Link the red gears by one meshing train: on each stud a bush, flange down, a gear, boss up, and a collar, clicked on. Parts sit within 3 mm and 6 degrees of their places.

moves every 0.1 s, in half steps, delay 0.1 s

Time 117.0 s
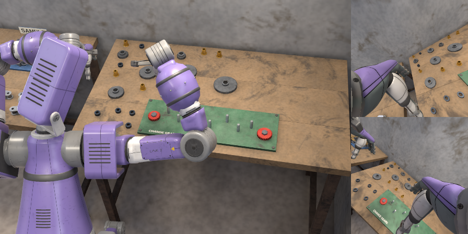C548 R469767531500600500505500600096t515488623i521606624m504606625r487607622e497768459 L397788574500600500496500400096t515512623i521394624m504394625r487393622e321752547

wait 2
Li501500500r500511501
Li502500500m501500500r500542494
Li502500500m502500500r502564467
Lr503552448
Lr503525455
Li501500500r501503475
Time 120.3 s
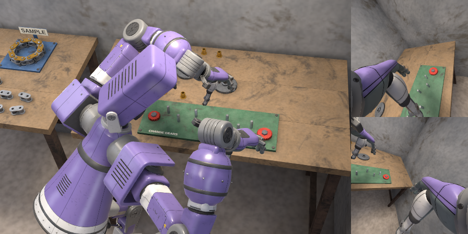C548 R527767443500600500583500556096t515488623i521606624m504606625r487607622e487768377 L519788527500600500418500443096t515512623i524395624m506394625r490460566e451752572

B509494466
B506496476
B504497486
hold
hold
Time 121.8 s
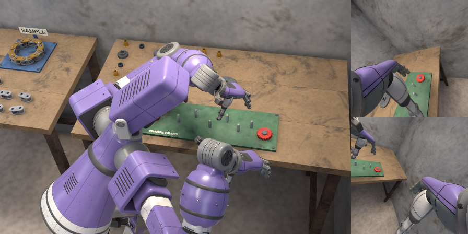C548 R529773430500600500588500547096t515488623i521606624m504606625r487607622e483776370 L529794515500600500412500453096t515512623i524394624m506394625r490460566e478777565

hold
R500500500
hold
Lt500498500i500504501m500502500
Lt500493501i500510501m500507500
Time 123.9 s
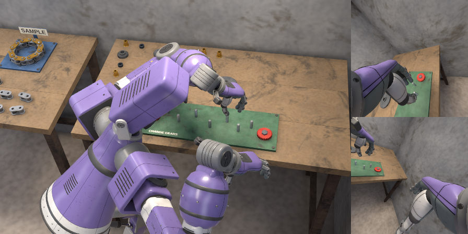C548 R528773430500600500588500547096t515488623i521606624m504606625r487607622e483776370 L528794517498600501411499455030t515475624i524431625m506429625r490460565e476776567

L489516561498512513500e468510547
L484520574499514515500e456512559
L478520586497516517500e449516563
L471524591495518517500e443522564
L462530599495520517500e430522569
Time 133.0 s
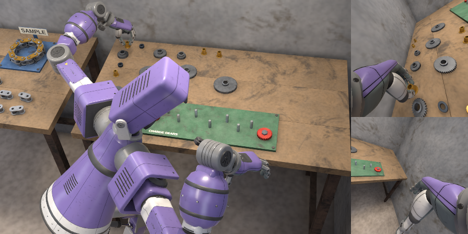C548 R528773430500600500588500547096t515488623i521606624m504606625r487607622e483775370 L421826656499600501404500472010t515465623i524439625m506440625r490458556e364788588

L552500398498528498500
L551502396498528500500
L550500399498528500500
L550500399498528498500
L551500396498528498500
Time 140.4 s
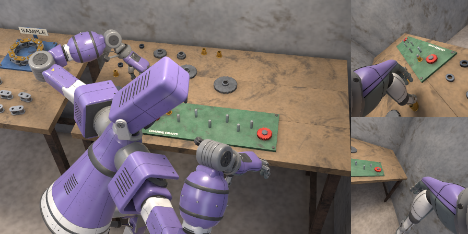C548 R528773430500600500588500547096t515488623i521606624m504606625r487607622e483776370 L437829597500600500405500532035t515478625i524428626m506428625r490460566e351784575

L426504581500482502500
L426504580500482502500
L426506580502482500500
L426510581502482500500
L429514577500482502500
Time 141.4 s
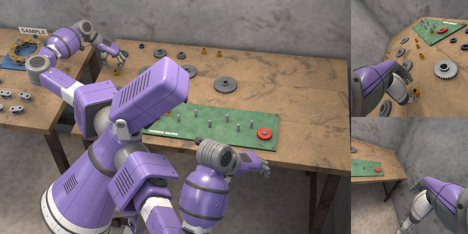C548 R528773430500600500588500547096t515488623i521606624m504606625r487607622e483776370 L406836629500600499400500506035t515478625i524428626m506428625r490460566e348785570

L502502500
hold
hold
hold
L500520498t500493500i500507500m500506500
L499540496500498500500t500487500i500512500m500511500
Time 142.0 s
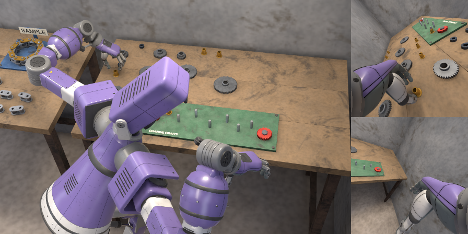C548 R528773430500600500588500547096t515488623i521606624m504606625r487607622e483776370 L407836630500600500400500506035t515478625i524428626m506428625r490460566e348785570

L502538498t500487500i500514500m500512500
L502520500502500500500t501497499i499503499m500502499
L500508500t501491497i499505498m500504498r500500499
L500504500500502500500t502484494i498507497m500506497r500500497
Lt502480493i499510497m500509497
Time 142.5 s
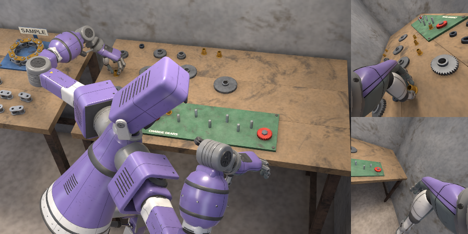C548 R528773430500600500588500547096t515488623i521606624m504606625r487607622e483776370 L407843629500600501400500506012t515466624i524439625m506438625r490460566e348787570

L500500500m500509497r500500497
L500496500t501483494r500500497
L500488500t500489497i499505499m500506498
L500476500m500506497r500500497
L500462498r500499497
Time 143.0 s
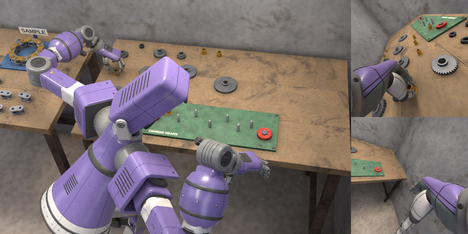C548 R528773430500600500588500547096t515488623i521606624m504606625r487607622e483776370 L407842629500600500400500506010t515465624i524441625m506439625r490460561e348786570

L507446493i498505498
L519438480500504500500r500499497e497494494
L542444455500512500500
L562458433500518500500t501487496m500507497r500499498
L576476418498520500500t501485495i499507498
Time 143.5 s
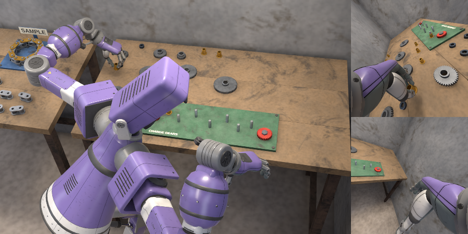C548 R528773430500600500588500547096t515488623i521606624m504606625r487607622e483776370 L411829625500600501400500510011t515466624i523441625m506439625r490458557e347785569

L577492414498520500500t501484494i499508497m499509496r500499499
L579500412500520498500t502483494
L577500416500520498500
L579498415500522498500
L581500413498522498500t501487495i499506498m500508496
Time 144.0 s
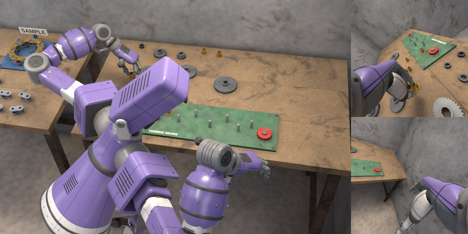C548 R528773430500600500588500547096t515488623i521606624m504606625r487607622e483776370 L430826604500600501404499527010t515465624i524441625m505439625r490457556e349783571

L581500411498522500500t501485494m500509496
L579500413500520500500t501484494i498507498e545514552
L579500413500520498500t501486496i498505499m500508497
L577498416500520498500t501485495i498507498m500509496
L577500414498522498500t501487496i499506498m500508497
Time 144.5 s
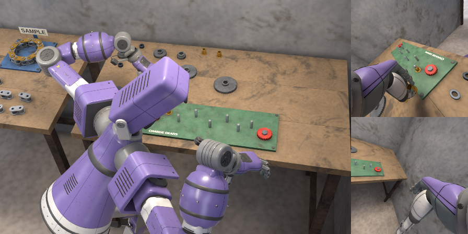C548 R528773430500600500588500547096t515488623i521606624m504606625r487607622e483776370 L451826582500600501410499545010t515465624i524441625m505439624r490457556e359785583

L579500413498522498500t500490497i499505498m501507497
L579502413498520498500
L577502414500520500500
L567506426500518500500
L552508443500514498500
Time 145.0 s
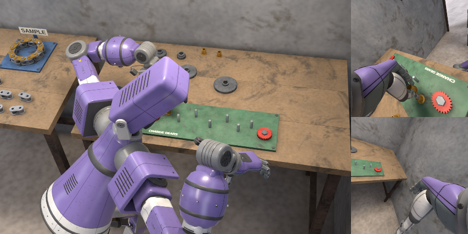C548 R528773430500600500588500547096t515488623i521606624m504606625r487607622e483776370 L473827558499600500421499562011t514466624i524441625m507439625r490457556e392796602

L530510468m499507497
L510510488
L500506498500500500500
hold
hold
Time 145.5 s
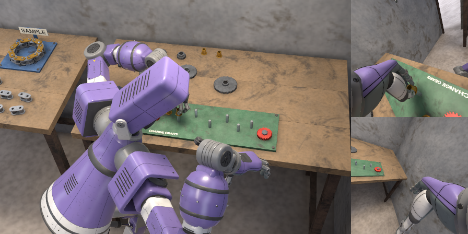C548 R528773430500600500588500547096t515488623i521606624m504606625r487607622e483776370 L478829552500600500424500565011t514466624i523441625m506439624r490457556e399799603

hold
L500500500
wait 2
L500502500
L498504498
L495508497
L498510498
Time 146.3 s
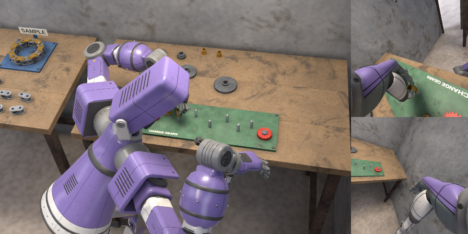C548 R528773430500600500588500547096t515488623i521606624m504606625r487607622e483776370 L478829552500600500424500565011t514466624i523441625m506439624r490457556e399799603

L500510500
L500512500
L500512500i500503499
L500512500
L500512500
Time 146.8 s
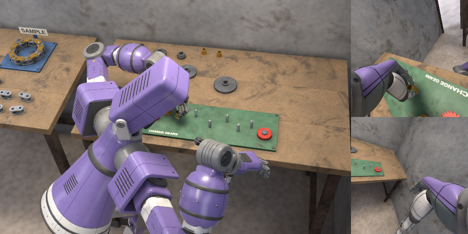C548 R528773430500600500588500547096t515488623i521606624m504606625r487607622e483776370 L478832552500600500424500565011t514466624i524441625m506439624r490457556e398799603

L500512500
L500512500
L500512500
L500512500
L500512500
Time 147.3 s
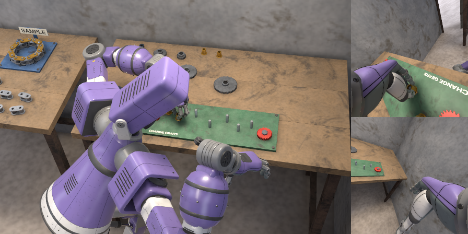C548 R528773430500600500588500547096t515488623i521606624m504606625r487607622e483776370 L478835552500600500424500565010t514466624i524441625m506439624r490457556e397800603

L500512500
L500512500
L500512500
L500512500
L500512500
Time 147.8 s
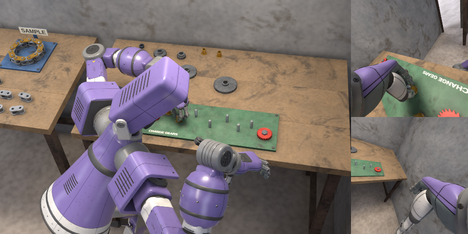C548 R528773430500600500588500547096t515488623i521606624m504606625r487607622e483776370 L478839552500600500424500565010t514466624i524441625m506439624r490457556e396800603

L500510500
hold
Lt501488496i499504499m500508496
Lt501486495i499505499m500509496
Lt501484494i499506498m500510495
L500502500t500490497i499503499m500506497
L500502500500502500500t500499500i500500499m500501500
Lt500501500i500499500m500499500
Lt500502500i500498500m500498500
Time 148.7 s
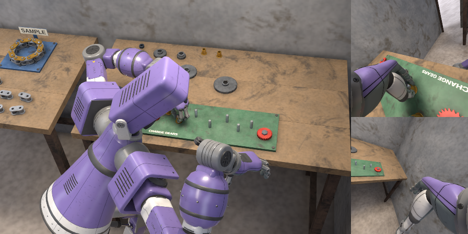C548 R528773430500600500588500547096t515488623i521606624m504606625r487607622e483776370 L478840552500600500424500566011t514466624i524441625m506439624r490457556e396801603

L500498500t500502500i500498500m500498500
L500488500t500502500i500497500m500497500
L500472500t500508500i500492500m500492500r500501503e504486501
L500456500t500510500i500490500m500491500r500502506
L497446507500498500500m500494500r500502508
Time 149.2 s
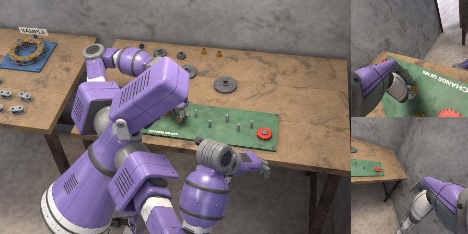C548 R528773430500600500588500547096t515488623i521606624m504606625r487607622e483776370 L478838552500600500425500566019t514470624i524436625m506434624r490457556e396800603

L487452519t501505500i499495500m500497501
L473466540500496500500r500501504
L453482564500496500500r500500503
L440494581500494500500
L435502588500494500500
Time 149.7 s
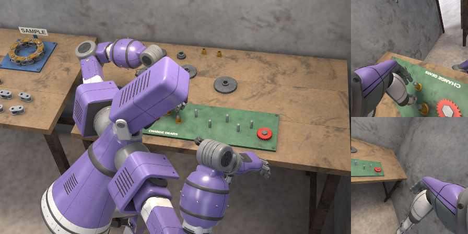C548 R528773430500600500588500547096t515488623i521606624m504606625r487607622e483776370 L473828559500600500423500564036t515478624i523428625m506427625r490460565e387795601

L436504590500494500500
L438506589500494502500e429474457
L436508590500494502500e439482459
L437508587500494502500
L435508588502494502500
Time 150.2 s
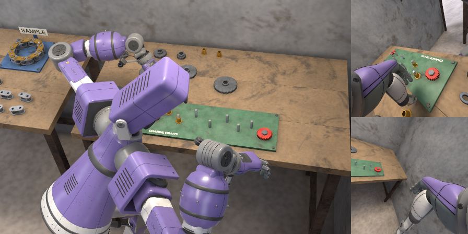C548 R528773430500600500588500547096t515488623i521606624m504606625r487607622e483776370 L456829582500600500420500560036t515479624i523428625m506427625r490460566e366786589

L437512585502494500500
L442518580500494500500
L453528564
L470530543500498502500
L486524521
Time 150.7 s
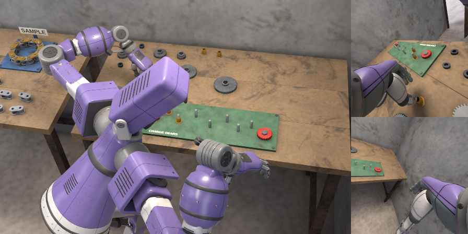C548 R528773430500600500588500547096t515488623i521606624m504606625r487607622e483776370 L440833602501600499417501556036t515479624i523428625m506427625r490460566e359784583

L495514507
hold
hold
hold
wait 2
L500520500500498500500t500496500i500503500m501505500
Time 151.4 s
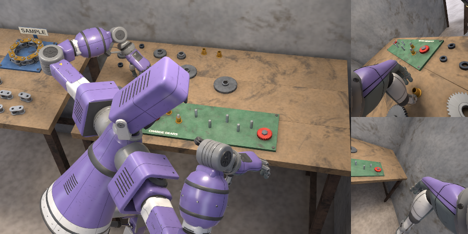C548 R528773430500600500588500547096t515488623i521606624m504606625r487607622e483776370 L439836605500600500417500555036t515479624i523428625m506427625r490460566e359784583

L502540500t500490500i500509500m501510500
L500538498t500489500i500510500m500512500
L500522500t500489500i500511500m500511500
L500508500t500497500i500504500m500506500
Lt500502500i500504500m500501499
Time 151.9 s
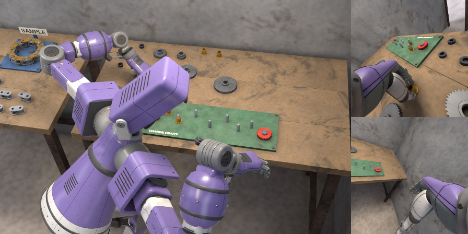C548 R528773430500600500588500547096t515488623i521606624m504606625r487607622e483776370 L439843605500600500416500555015t515468624i524438625m506439626r490460566e359784583

Lt500496499i500501500m500503499
Lt501487496i499504498m499506497r500500498
L500496500t502481494i499506498m499508497r500500497
L500488500t501486495i499505498m500506497
L500474500t501488496i499506498m500507497r500500497
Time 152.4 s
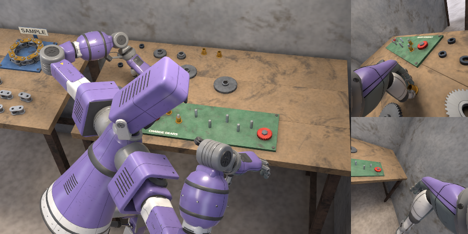C548 R528773430500600500588500547096t515488623i521606624m504606625r487607622e483776370 L439843605500600500416500555011t516466624i524439625m506441625r490459564e359784583

L502462500i499508498r500500497
L507448495e500504500
L517442484r500500497e505506505
L540446466
L563458447
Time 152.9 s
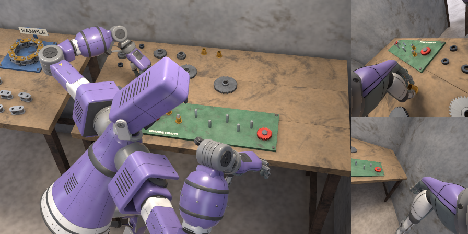C548 R528773430500600500588500547096t515488623i521606624m504606625r487607622e483776370 L440832603500600500416500555010t516466624i524440625m506442625r490459560e359784583

L577478436t501485495i498508497m500507497r500499497
L581490433t501483494i498509496m500508496
L582496429i498510496m500509496
L584498429r500499499
L582500431t501482494i498509497r500498499
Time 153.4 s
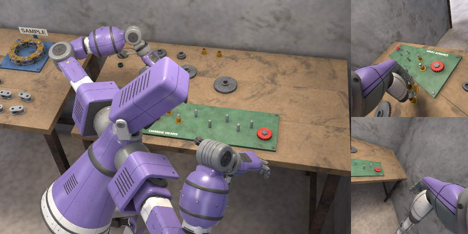C548 R528773430500600500588500547096t515488623i521606624m504606625r487607622e483776370 L459826588499600500416499555010t516466624i524440625m507442625r490458556e369787591

L582500431
L582500431
L582500431e608534532
L582500431
L580500432
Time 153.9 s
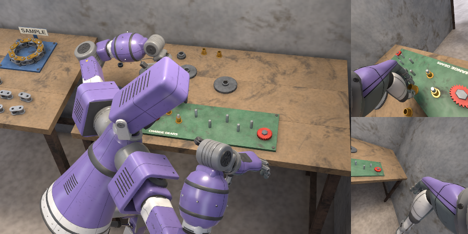C548 R528773430500600500588500547096t515488623i521606624m504606625r487607622e483775370 L481826571499600500416500555010t515466624i524440625m507442625r490457555e393797602

L568506442
L552510455
L530510474
L510508490
L502506500
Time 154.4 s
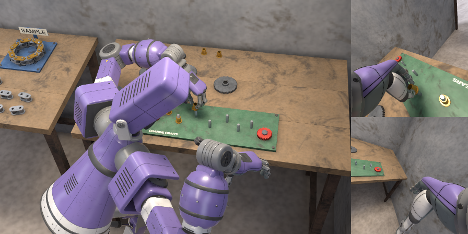C548 R528773430500600500588500547096t515488623i521606624m504606625r487607622e483775370 L496828557500600500416500555010t515466624i524440625m507442625r490457555e415802604

hold
hold
hold
L498500500500502500500
hold
L500498500
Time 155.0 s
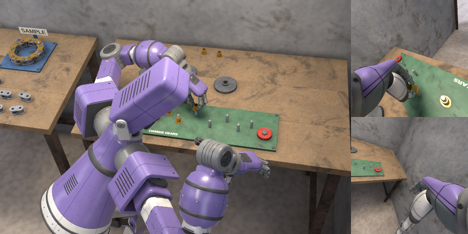C548 R528773430500600500588500547096t515488623i521606624m504606625r487607622e483776370 L496829558500600500417500555010t515466624i524440625m507442625r490457555e414802604

hold
L500500500
L500504500
L500508502
L500510500
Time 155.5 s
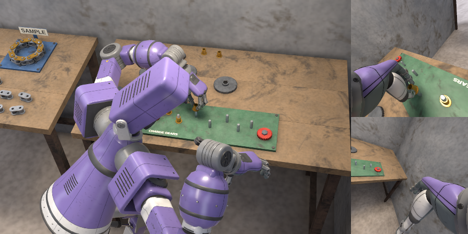C548 R528773430500600500588500547096t515488623i521606624m504606625r487607622e483776370 L496829558500600500417500555010t515466624i524440625m507442625r490457555e414802604

L500510500
L500510500t502483494i497510496
L500512500
L500514500
L500512500
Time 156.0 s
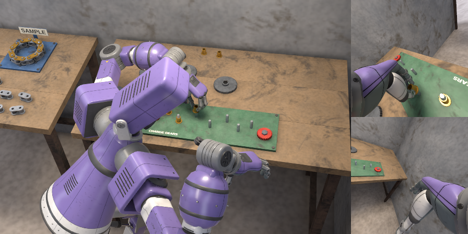C548 R528773430500600500588500547096t515488623i521606624m504606625r487607622e483776370 L497831558500600500417500555010t516466624i523440625m507442625r490457555e414803604

L498512500
L498512500
L500512500
L500512500
L500512500
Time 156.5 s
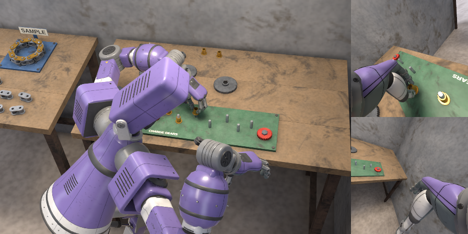C548 R528773430500600500588500547096t515488623i521606624m504606625r487607622e483776370 L496835558500600500417500555010t516466624i523440625m507442625r490457555e413804604

L500512500
L500512500
L500512500
L500512500
L500512500
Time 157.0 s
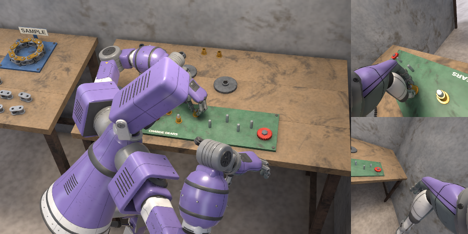C548 R528773430500600500588500547096t515488623i521606624m504606625r487607622e483776370 L496838558500600500417500555010t516466624i523440625m507442625r490457555e412805604

L500512500
L500508500
hold
hold
L500502500t500489497i499506498m499505498
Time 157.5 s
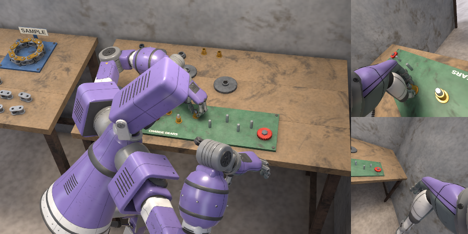C548 R528773430500600500588500547096t515488623i521606624m504606625r487607622e483776370 L496840558500600500417500555010t516466624i523440625m507442625r490457555e412806604

Lt500498500i500501500m500501500
Lt500501500i500499500m500499500
L500500500t500501500i500498500m501498500
L500490500t500502500i500498500m500498500
L500478500i500497500m500497500
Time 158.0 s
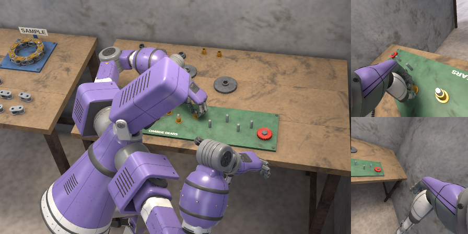C548 R528773430500600500588500547096t515488623i521606624m504606625r487607622e483776370 L496840558500600500417500555014t516468624i523438625m507440625r490457555e412806604

L500460500t500507500i500493500m500490500r500501503
L498450502t500510500i500491500m500488500r500503506
L488452512t500508500m500491500r500503507
L477462527r500502506
L457478551r500500505e437476500
